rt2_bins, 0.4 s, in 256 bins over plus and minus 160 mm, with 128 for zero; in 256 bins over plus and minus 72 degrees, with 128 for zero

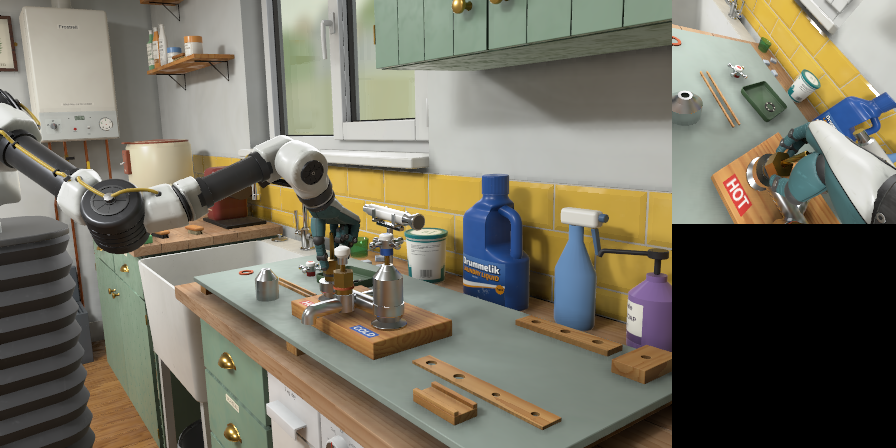R 506 -533 148, 0 1 -100, 95 32 0, 28, tips 16 25 124, 24 68 125, 6 68 124, -10 43 56, -22 42 51. Base. Camera -172 -1388 416, 62 76 -18, 77 -64 -4

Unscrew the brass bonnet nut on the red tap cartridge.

0 128 128 128 128 128 125 164 128 101 136 130 142 132 128 141 132 128 127 128 128 128 128 128 128 128
